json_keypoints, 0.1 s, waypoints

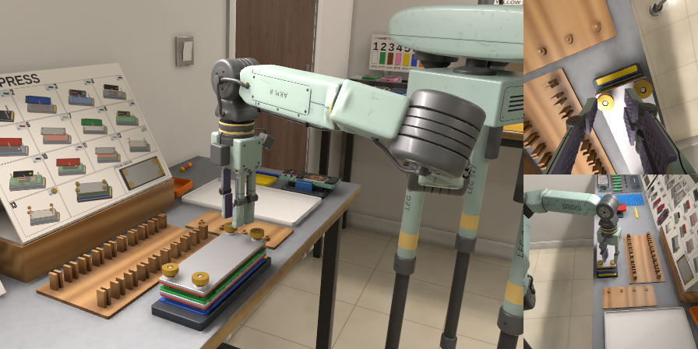R 587 -162 954, 0 0 -100, -14 99 0, 35. Base. Camera 1034 572 1306, -54 -78 -31, -83 56 3
{"arm": {"points": [586.9, -162.5, 1074.4, 591.0, -189.3, 954.3, 583.2, -135.0, 954.5]}, "base": [0.0, 0.0, 0.000]}

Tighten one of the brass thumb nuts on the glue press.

{"arm": {"points": [584.5, -156.7, 1074.4, 601.2, -178.2, 954.3, 568.0, -134.4, 954.5]}, "base": [-0.1, 0.1, 0.001]}
